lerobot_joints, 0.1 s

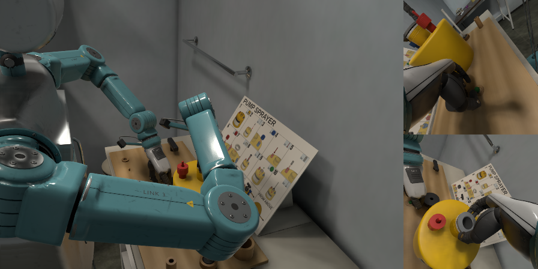R joints 76 16 -71 105 49 -80 41, 472 42 209, 0 -1 -100, 77 64 -1, 51, tips 16 13 124, 24 80 125, 7 80 125. L joints 85 62 -117 115 79 -24 -17, 379 199 36, 0 0 -100, -36 93 0, 13, tips 17 -27 106, 18 -66 107, 6 -43 74. Torso joints 327. Base. Camera 143 -644 696, 36 81 -47, 92 -39 5
{"right_j1.pos": 75.9, "right_j2.pos": 16.0, "right_j3.pos": -70.8, "right_j4.pos": 104.9, "right_j5.pos": 48.9, "right_j6.pos": -80.0, "right_j7.pos": 41.5, "right_grip.pos": 53, "right_thumb_x.pos": 15.6, "right_thumb_y.pos": 13.4, "right_thumb_z.pos": 124.2, "right_index_x.pos": 23.8, "right_index_y.pos": 79.7, "right_index_z.pos": 125.2, "right_middle_x.pos": 6.6, "right_middle_y.pos": 79.6, "right_middle_z.pos": 125.2, "left_j1.pos": 84.8, "left_j2.pos": 62.0, "left_j3.pos": -116.7, "left_j4.pos": 115.3, "left_j5.pos": 78.7, "left_j6.pos": -23.9, "left_j7.pos": -17.3, "left_grip.pos": 13, "left_thumb_x.pos": 16.7, "left_thumb_y.pos": -27.1, "left_thumb_z.pos": 106.0, "left_index_x.pos": 17.5, "left_index_y.pos": -66.2, "left_index_z.pos": 107.4, "left_middle_x.pos": 6.1, "left_middle_y.pos": -43.2, "left_middle_z.pos": 74.1, "t1.pos": 326.6, "forward.pos": 0.0, "left.pos": 0.0, "turn_left.pos": 0.0}

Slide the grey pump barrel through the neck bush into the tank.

{"right_j1.pos": 75.8, "right_j2.pos": 16.0, "right_j3.pos": -70.9, "right_j4.pos": 104.8, "right_j5.pos": 48.9, "right_j6.pos": -80.0, "right_j7.pos": 41.5, "right_grip.pos": 54, "right_thumb_x.pos": 15.6, "right_thumb_y.pos": 12.3, "right_thumb_z.pos": 124.2, "right_index_x.pos": 23.8, "right_index_y.pos": 80.7, "right_index_z.pos": 125.3, "right_middle_x.pos": 6.6, "right_middle_y.pos": 80.6, "right_middle_z.pos": 125.4, "left_j1.pos": 84.8, "left_j2.pos": 62.0, "left_j3.pos": -116.7, "left_j4.pos": 115.3, "left_j5.pos": 78.8, "left_j6.pos": -23.9, "left_j7.pos": -17.4, "left_grip.pos": 13, "left_thumb_x.pos": 16.8, "left_thumb_y.pos": -26.6, "left_thumb_z.pos": 105.6, "left_index_x.pos": 17.6, "left_index_y.pos": -67.0, "left_index_z.pos": 107.2, "left_middle_x.pos": 6.4, "left_middle_y.pos": -43.3, "left_middle_z.pos": 73.8, "t1.pos": 326.6, "forward.pos": 0.1, "left.pos": 0.0, "turn_left.pos": 0.0}
